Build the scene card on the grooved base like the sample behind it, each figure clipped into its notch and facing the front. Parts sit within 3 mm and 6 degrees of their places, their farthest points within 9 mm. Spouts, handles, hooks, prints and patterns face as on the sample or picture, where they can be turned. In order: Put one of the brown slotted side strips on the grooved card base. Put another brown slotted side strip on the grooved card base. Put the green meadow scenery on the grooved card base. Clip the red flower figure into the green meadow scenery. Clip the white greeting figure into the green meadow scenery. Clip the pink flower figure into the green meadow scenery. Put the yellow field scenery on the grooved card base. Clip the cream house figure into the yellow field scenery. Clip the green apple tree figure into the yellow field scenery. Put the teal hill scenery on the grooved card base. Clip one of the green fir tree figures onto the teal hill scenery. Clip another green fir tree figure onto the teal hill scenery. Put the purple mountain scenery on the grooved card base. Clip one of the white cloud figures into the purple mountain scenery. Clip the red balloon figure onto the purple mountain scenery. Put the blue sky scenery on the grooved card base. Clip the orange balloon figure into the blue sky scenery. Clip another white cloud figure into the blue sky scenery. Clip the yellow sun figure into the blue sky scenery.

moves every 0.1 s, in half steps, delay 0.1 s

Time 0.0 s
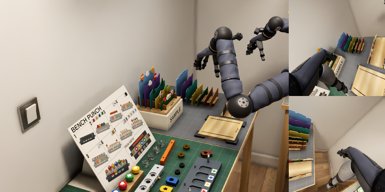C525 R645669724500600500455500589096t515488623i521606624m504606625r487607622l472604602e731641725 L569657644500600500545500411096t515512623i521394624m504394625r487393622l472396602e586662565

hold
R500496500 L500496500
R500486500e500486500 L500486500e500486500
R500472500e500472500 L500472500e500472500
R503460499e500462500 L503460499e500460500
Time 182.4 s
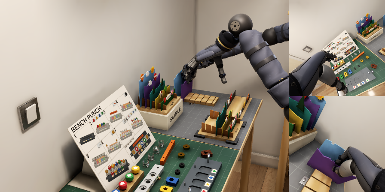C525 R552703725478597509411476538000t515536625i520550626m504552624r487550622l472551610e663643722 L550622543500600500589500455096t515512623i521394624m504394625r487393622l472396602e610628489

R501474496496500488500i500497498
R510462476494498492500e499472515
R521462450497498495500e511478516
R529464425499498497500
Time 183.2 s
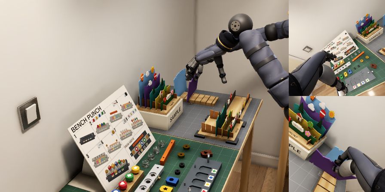C525 R560691705486599506408485536000t515537625i521550626m504552624r487551622l472551610e664638725 L550622543500600500589500455096t515512623i521394624m504394625r487393622l472396602e610628489

R528480398497496497500e478504484
R528482398499496496500e471502480
R526484397499496496500e465508473
R526488397e462512468
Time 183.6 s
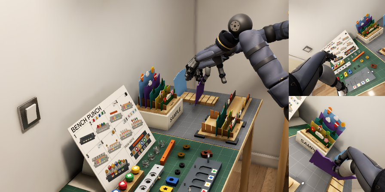C525 R567687682488599504407487534000t515537625i521550626m504552624r487551622l472551610e660639722 L550622543500600500589500455096t515512623i521394624m504394625r487393622l472396602e610628489

R526490397497498495500
R527492395497496495500
R526498397499496497500
R525502401
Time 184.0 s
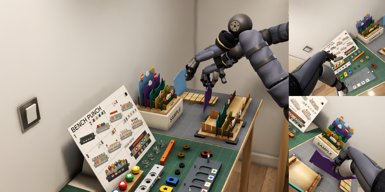C525 R573685659491600503406490532000t515537625i521551626m504552624r487551622l472551610e651643714 L550622543500600500589500455096t515512623i521394624m504394625r487393622l472396602e610628489

R522508410499498497500e463514447
R515516436
R508518465
R505514485500500500500
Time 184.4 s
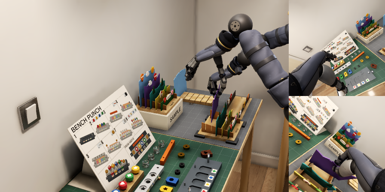C525 R577686640492600503405491530000t515537625i521551626m504552624r487551622l472551610e644647703 L550622543500600500589500455096t515512623i521394624m504394625r487393622l472396602e610628489

R503506497
R502504501
hold
hold
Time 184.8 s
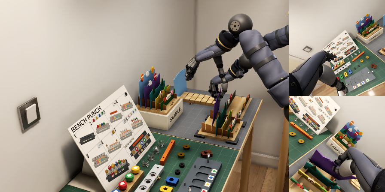C525 R578689638492600503405491530000t515537625i521551626m504552624r487551622l472551610e643648701 L550622543500600500589500455096t515512623i521394624m504394625r487393622l472396602e610628489

hold
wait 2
R500498500
Rt500514495i500498498r501500500l501499499
hold
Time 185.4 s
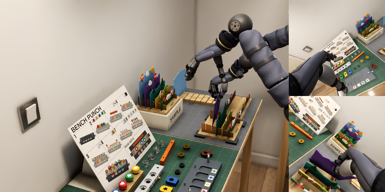C525 R578689638492600503405491530000t515537625i521551626m504552624r487551622l472551610e643648701 L550622543500600500589500455096t515512623i521394624m504394625r487393622l472396602e610628489

hold
R497506503497512497500
R494510504494522494500
R496508501496516494500
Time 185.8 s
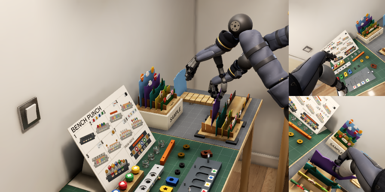C525 R578689638494600501407494536000t515537625i521551626m504552624r488551622l473550609e643649700 L550622543500600500589500455096t515512623i521394624m504394625r487393622l472396602e610628489

R498502499t501513495r499500500l499500500
hold
hold
hold
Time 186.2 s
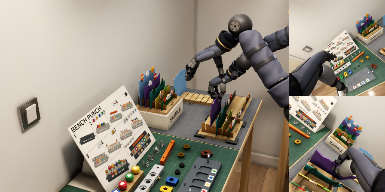C525 R577690638495600500409496540000t515537624i521551626m504552624r487551622l472550609e643650698 L550622543500600500589500455096t515512623i521394624m504394625r487393622l472396602e610628489

hold
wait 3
R500506500
R500512500498502499500
R500516500
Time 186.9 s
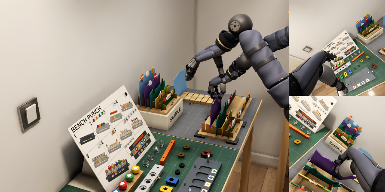C525 R577691638495600500409496540000t515537624i521551626m504552624r487551622l472550609e643650698 L550622543500600500589500455096t515512623i521394624m504394625r487393622l472396602e610628489

R500516500498500499500
R502516501
R502516501
R500510500m500499500l501499500
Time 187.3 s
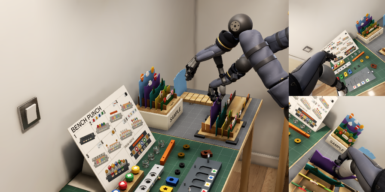C525 R577694638496600499409497541000t515537624i521551626m504552624r487551622l472550609e644652698 L550622543500600500589500455096t515512623i521394624m504394625r487393622l472396602e610628489

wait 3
R500502500
hold
hold
R500510500t503520492i499495497m500497498r501498499
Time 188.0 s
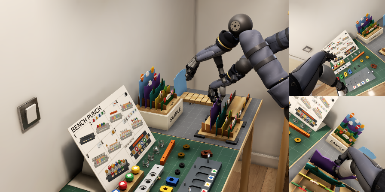C525 R577695638496600499409497541000t515537624i521551626m504552624r487551622l472550609e644652698 L550622543500600500589500455096t515512623i521394624m504394625r487393622l472396602e610628489

R500520500t503524490i499493496m500496498
R500526500t503525490i499492496e504506499
R502528501i500491496m501496498e504504499
R502524501i500491496e504506499
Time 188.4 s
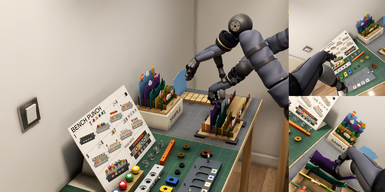C525 R577699638496600499409496541000t515538624i520551626m504551624r488551622l472550609e645653698 L550622543500600500589500455096t515512623i521394624m504394625r487393622l472396602e610628489

R502522501
R501520498
hold
R498506499
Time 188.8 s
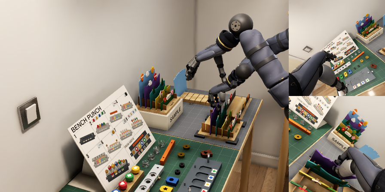C525 R577702638496600499409496541000t515538624i521550625m505551623r488551622l472550609e645654697 L550622543500600500589500455096t515512623i521394624m504394625r487393622l472396602e610629489

hold
hold
hold
R500502500t502519493i499494497r500499500
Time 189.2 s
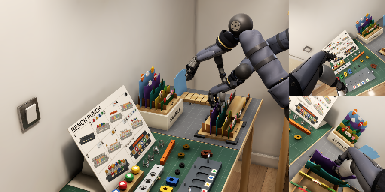C525 R577702638496600499409496541000t515538624i521550625m505551623r488551622l472550609e645654697 L550622543500600500589500455096t515512623i521394624m504394625r487393622l472396602e610628489

R500500500t501506498i500498499m500499499r500499500
Rt500499500i500501500m500501500r500501500l500501500
R500498500t500498500i500502501m500502500r500503500l499502500
R501490498t500498499i500504501m500504500r500504500l500504500
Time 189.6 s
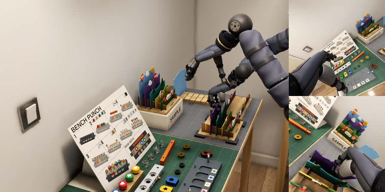C525 R577702638496600499409497541000t515535625i521550625m505552623r488551622l473551609e645654697 L550622543500600500589500455096t515512623i521394624m504394625r487393622l472396602e610628489

R501480498t500497499i500506501m500505500r500505500l500505500
R500466500t500495500i500508499m500506501r500508500l500509500
R500460500t500497501i500510499m500505502l500507500
R500466500t500501500i500508499l500507500
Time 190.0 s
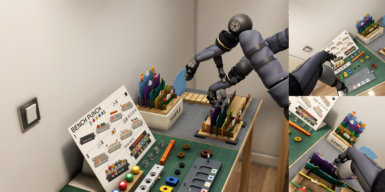C525 R577696638496600499409496541010t515531624i521555626m505558624r488559622l472558609e645653698 L550622543500600500589500455096t515512623i521394624m504394625r487393622l472396602e610628489

R500474500t500502500i500504500m499502501
R500486500
R500496500
hold
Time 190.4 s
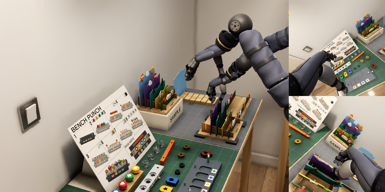C525 R577692638496600499409497541013t515533624i521561625m504561625r488561622l472564609e643651698 L550622543500600500589500455096t515512623i521394624m504394625r487393622l472396602e610628489

hold
Rt500499501i500502501
Rt499490502i499513503m501493494r500496497l500499499
Rt499474502i497529502m501482476r501482483l504488494
Rt500463499i495537498m502483460r502479465l507475477
Rt501467496i495529495m501493461r503486456l506478463
Rt501480496i497515496m501501480r501498465l502491463
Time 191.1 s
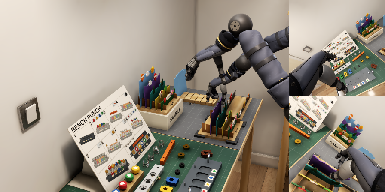C525 R577692638496600499409497541035t514515627i519584629m505546608r488547610l475554605e643651698 L550622543500600500589500455096t515512623i521394624m504394625r487393622l472396602e610628489

Rm500500493r500502483l500500478
Rm500501496l500501490
Rr500500498l500500496
R502496501t500512501i500492501l500500497
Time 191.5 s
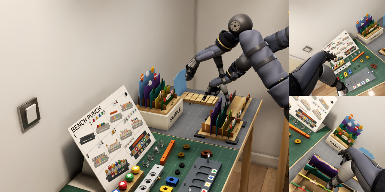C525 R577692638496600499409497541071t515488623i515605624m506543577r490541568l479539562e643651698 L550622543500600500589500455096t515512623i521394624m504394625r487393622l472396602e610628489

R503488503t500516502i500489502m500500499
R508484507t500514501i500488501e499488510
R519482513t500511500i500487500
R530486518t500510500i500489500
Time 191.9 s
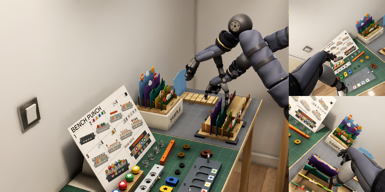C525 R578690639496600499409497541052t515502625i515594626m506544574r490540566l478539560e643650699 L550622543500600500589500455096t515512623i521394624m504394625r487393622l472396602e610628489

R542496527501502498500t500511500i500489500
R550508534t500511500i500488500
R552516534t500509500i500488500
R550522534501502498500t500509500i500488500
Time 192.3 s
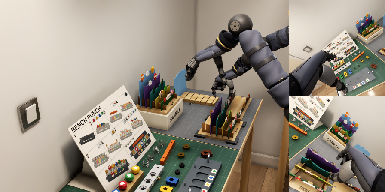C525 R586689644496600499409497542031t515515625i515578626m506544574r490540566l478539560e649650706 L550622543500600500589500455096t515512623i521394624m504394625r487393622l472396602e610628489

R548524533t500509500i500494500e539502534
R549526531501500496500t500509500i500494500
R549528531t500505500i500496500
R547532531501502498500t500503499i500495499
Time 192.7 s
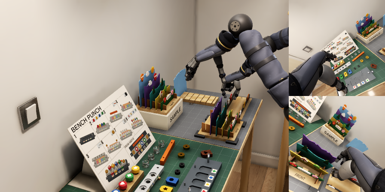C525 R597694652498600500409498542014t515526625i515568626m506544574r490540566l478539560e658651713 L550622543500600500589500455096t515512623i521394624m504394625r487393622l472396602e610629489

R547534531t501507498i501491498m500500498r500500498l500501498
R543534529501502498500t500501500i500499500m501500500r500499500l500501500
R542538527m500500501
R534538524501500498500t499497501r500500501
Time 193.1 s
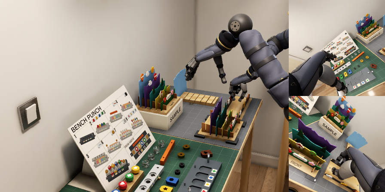C525 R608701658499600500410499543005t516532624i516561625m506544573r490540565l478539559e669653719 L550622543500600500589500455096t515512623i521394624m504394625r487393622l472396602e610628489

R526534517e529498514
R520528511
R508518507
R503512503
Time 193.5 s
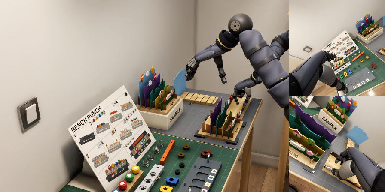C525 R614709662500600501410499543009t515529625i516564625m506544574r490540566l478540560e676654722 L550622543500600500589500455096t515512623i521394624m504394625r487393622l472396602e610628489

R502508501
hold
hold
hold
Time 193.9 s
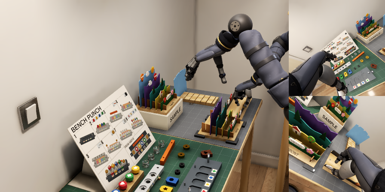C525 R614711663500600501410499543009t515529625i516564625m506544574r490540566l478540560e677654722 L550622543500600500589500455096t515512623i521394624m504394625r487393622l472396602e610628489

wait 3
R497514501
R495530503
R496538501498500499500
R496540501t500506500i500496500
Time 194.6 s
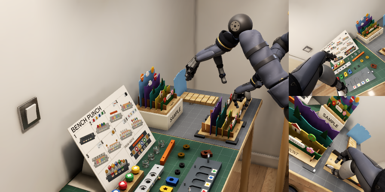C525 R614715663500600500410500543009t515529625i516564625m506544574r490540566l478540560e678655721 L550622543500600500589500455096t515512623i521394624m504394625r487393622l472396602e610628489

R497536501t500507500i500495500
R500528500t500507500i500495500e499506496
R500516500t500506500i500494500
Rt500506500i501494500
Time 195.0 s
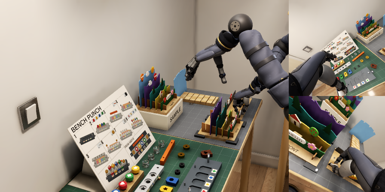C525 R613722663500600500410500543000t515536625i516559626m506544574r490540566l478540560e678658720 L550622543500600500589500455096t515512623i521394624m504394625r487393622l472396602e610628489

Rt501504498i501496498
Rt501509497i501493497m500500498r500500498l501500498
R500498500t502513495i502489495m500500497r500500497
R500484500m500500497r500500497l501500497
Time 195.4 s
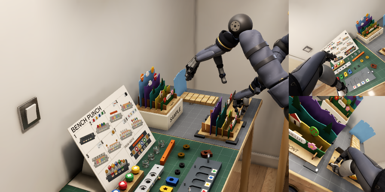C525 R613722663500600500410500544000t515537625i516557625m506544573r490540565l479540559e678658720 L550622543500600500589500455096t515512623i521394624m504394625r487393622l472396602e610628489

R496468499i502489496m500500497r500500497
R486452491t501512496m500500497r500500497l500500498
R475438479502500501500m500500497r500500497l500500498e460488493
R461432466501502503500e443490481
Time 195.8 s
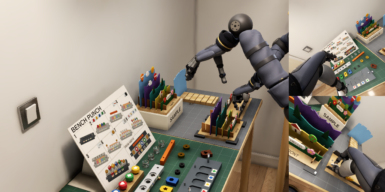C525 R612716662500600500410500544000t515538624i516557625m506544570r490540562l479540556e677656720 L550622543500600500589500455096t515512623i521394624m504394625r487393622l472396602e610628489

R451432458501502503500i502488496m500500497r500500497l500501498e432494469
R444436454502502501500e427496461
R441440450502502501500m500500497r500501498l500501498e425492454
R438446447501502503500e427490448
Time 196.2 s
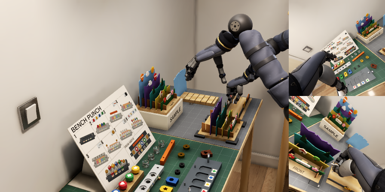C525 R602701654498600501411498545000t515538624i517557625m506544567r491540559l479541553e663655714 L550622543500600500589500455096t515512623i521394624m504394625r487393622l472396602e610628489

R436452447503502503500m500500497r499501499l500501498e430488445
R434458446e431486441
R433464443501500503500m500501498r500501499e438484439
R436484447e449488438
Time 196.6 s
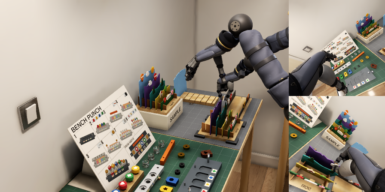C525 R585689640497600503411496546000t515538624i517557625m506544563r490541557l478542551e647652701 L550622543500600500589500455096t515512623i521394624m504394625r487393622l472396602e610628489

R442502453e462494445
R463518471499500502500r499501499e481502464
R485522489
R498518499
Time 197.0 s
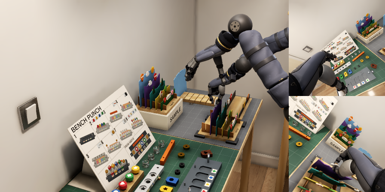C525 R575690631496600503411495546000t515538624i517557625m506545563r490542556l478542551e638650690 L550622543500600500589500455096t515512623i521394624m504394625r487393622l472396602e610628489

R500510500
hold
hold
hold
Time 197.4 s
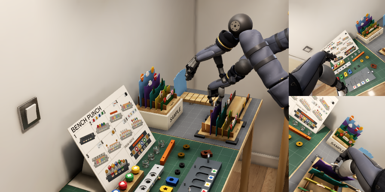C525 R575692631496600503411495546000t515538624i517557625m506545563r490542556l478542551e638651689 L550622543500600500589500455096t515512623i521394624m504394625r487393622l472396602e610628489

hold
hold
hold
hold
hold
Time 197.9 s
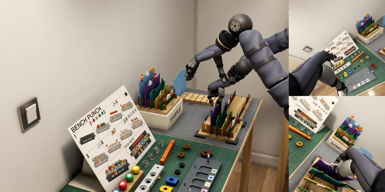C525 R575692631496600503411495546000t515538624i517557625m506545563r490542556l478542551e639651689 L550622543500600500589500455096t515512623i521394624m504394625r487393622l472396602e610628489

hold
R504502499499504502500
R508504501501508503500
R506506500501506503500
R500506500t502512496r500501500
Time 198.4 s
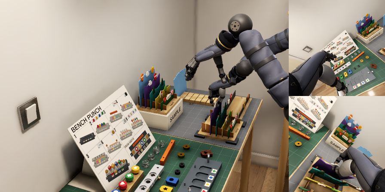C525 R576693631495600503413494549000t515538624i517557625m506545563r490542556l478542551e639652689 L550622543500600500589500455096t515512623i521394624m504394625r487393622l472396602e610628489

R497508501
R497508501
R499512502
R502514501
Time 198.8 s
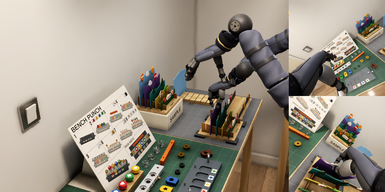C525 R575695631494600503413493549000t515538624i517557625m506545563r490543556l478542551e639653688 L550622543500600500589500455096t515512623i521394624m504394625r487393622l472396602e610628489

hold
hold
hold
R500512500t503514495i502486495
R500522500t503516494i502485494
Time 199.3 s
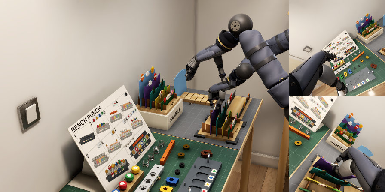C525 R575696631494600503413493549000t515538624i517557626m506545563r490543556l478542551e640654688 L550622543500600500589500455096t515512623i521394624m504394625r487393622l472396602e610628489

R500524500i502484494
R500520500
R502514501
R502514501
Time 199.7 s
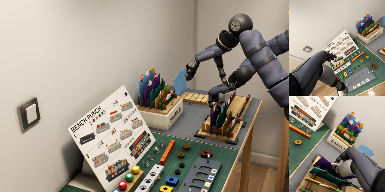C525 R575699631494600503413493549000t515539624i516558626m506545563r490543556l478542551e640655688 L550622543500600500589500455096t515512623i521394624m504394625r487393622l472396602e610628489

hold
hold
R502508501t503511497i502488496
R502504501t501504499i501496499
R499504502t500499500i500501500
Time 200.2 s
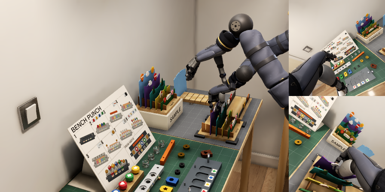C525 R575699631494600503413493549000t515539624i516558626m506545563r490543556l478542551e640655688 L550622543500600500589500455096t515512623i521394624m504394625r487393622l472396602e610629489

R499504502t500498500i500502500
Rt500497500i499503500
Rt500496500i499504500
R502498501t500494500i499505500m500499505r500498503l501498502
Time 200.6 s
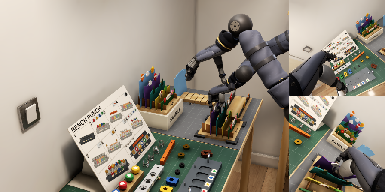C525 R575699631494600503413493549002t515536624i516560626m506545563r490543556l478542551e641655688 L550622543500600500589500455096t515512623i521394624m504394625r487393622l472396602e610628489

R503488505t500495500i499503500m500499504r500497504l501497503
R506474513m500499507r500498506l500499504e499486516
R518468534498498499500t500498500l500499503e508482539
R531470559499498497500m500501504e526486561
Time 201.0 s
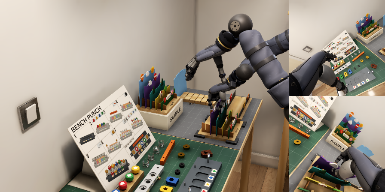C525 R576696633494600503413493549009t515531624i515565626m506544568r490540560l479539554e640654690 L550622543500600500589500455096t515512623i521394624m504394625r487393622l472396602e610628489

R540482577499498497500m500500502r500500502l500500502e543490574
R543492586499498497500m500500502r500500502l501500502e555490580
R546500589499498497500m500500502r500500502e564488579
R546506587499498497500m500500502r500500502l501500502e571486577
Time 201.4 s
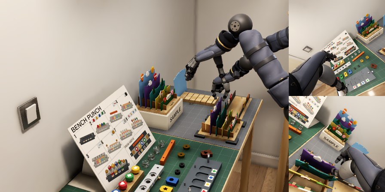C525 R584692648496600502412495548010t515530624i515565626m506544572r490540564l478539557e649651705 L550622543500600500589500455096t515512623i521394624m504394625r487393622l472396602e610628489

R545510587499496497500m500500502
R545514587499496496500
R545518587l500500501
R545520587499498497500e583474553
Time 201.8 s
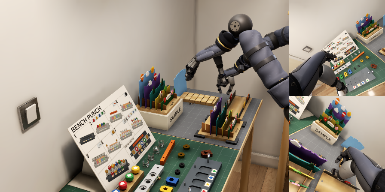C525 R593694665497600501411497546010t515530624i515565626m507544574r490540566l479539559e666648721 L550622543500600500589500455096t515512623i521394624m504394625r487393622l472396602e610629489

R543524586499498497500e585470548
R543528584499498497500e583472536
R541534577e577474528
R536536569
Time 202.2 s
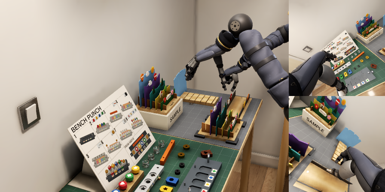C525 R602698684499600501410499544010t515530624i515565626m507544574r490540566l479539560e685642731 L550622543500600500589500455096t515512623i521394624m504394625r487393622l472396602e610628489

R526532549
R514526526
R506518513
R503510505
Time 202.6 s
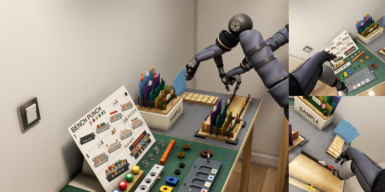C525 R609706698500600500410500544010t515530624i515565626m507544574r490540566l479539560e695639734 L550622543500600500589500455096t515512623i521394624m504394625r487393622l472396602e610628489

hold
R500500500
hold
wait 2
R496514501
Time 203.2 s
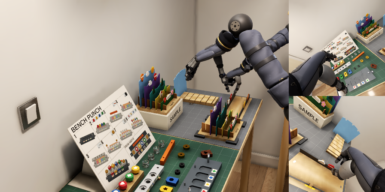C525 R610708699500600500410500544010t515530624i515565626m507544574r490540566l479539560e696640734 L550622543500600500589500455096t515512623i521394624m504394625r487393622l472396602e610628489

R491528501
R493538502
R497542501t500504500i501494499
R498538499t500505500i501493500
